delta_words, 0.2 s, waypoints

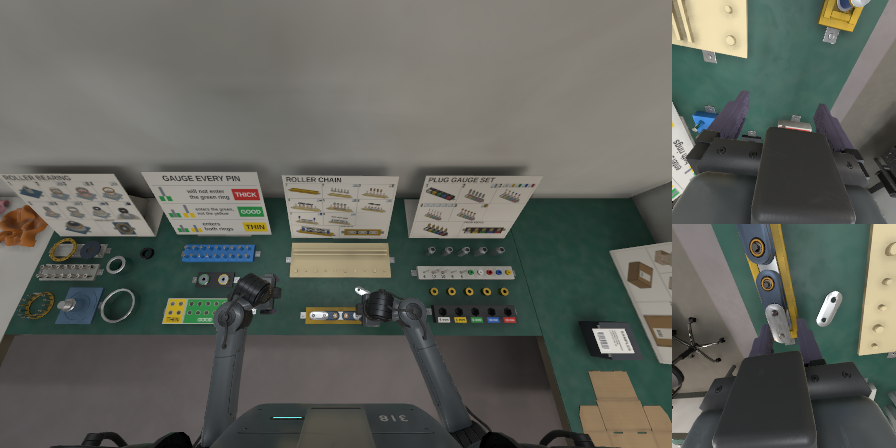R 99 863 -3, -11 99 -7, 6 8 100, 36. L -220 827 54, 0 100 0, -1 0 -100, 94. Base. Head 0 69. Camera 950, 0 93 36, 100 0 0

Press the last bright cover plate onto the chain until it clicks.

R right 4 up 4 away 31 tipaway 1 cw 10 tipright 3 open 5 L right 0 tipaway 0 B500500500
